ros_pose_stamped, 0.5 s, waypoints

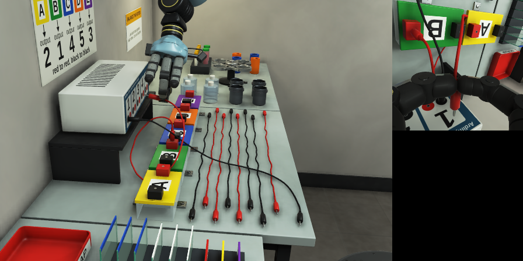R 735 351 200, -16 57 -81, -39 71 58, 0, tips 0 -13 156, 30 122 160, 0 9 158, -30 126 156. Base. Camera 215 1235 550, 39 -83 -39, -90 -44 2
pose: {position: {x: 0.7352, y: 0.3510, z: 0.1995}, orientation: {x: 0.216, y: -0.926, z: -0.310, w: 0.014}}
gripper: {position: 0.0000}
thumb: {thumb_x: 0.0000, thumb_y: -0.0126, thumb_z: 0.1563}
index: {index_x: 0.0303, index_y: 0.1218, index_z: 0.1595}
middle: {middle_x: 0.0000, middle_y: 0.0087, middle_z: 0.1581}
ring: {ring_x: -0.0303, ring_y: 0.1260, ring_z: 0.1558}
base: {forward: 0.0000, left: 0.0000, turn_left: 0.000}

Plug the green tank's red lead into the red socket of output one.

pose: {position: {x: 0.7560, y: 0.3577, z: 0.1351}, orientation: {x: 0.180, y: -0.925, z: -0.333, w: 0.026}}
thumb: {thumb_x: 0.0000, thumb_y: 0.0020, thumb_z: 0.1467}
index: {index_x: 0.0303, index_y: 0.1268, index_z: 0.1540}
middle: {middle_x: 0.0000, middle_y: -0.0141, middle_z: 0.1422}
ring: {ring_x: -0.0303, ring_y: 0.1262, ring_z: 0.1556}
